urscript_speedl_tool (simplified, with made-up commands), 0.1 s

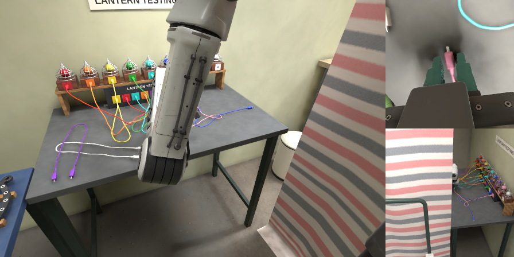R -102 470 655, -32 95 -1, -2 0 100, 23. Base. Camera 1309, 1 56 83, 100 -1 0

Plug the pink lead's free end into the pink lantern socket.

speedl(in_tool([0.000, 0.000, 0.000, 0.00, 0.00, 0.00]), a=5)
rq_move(255)
set_base([0.000, 0.000, 0.00])
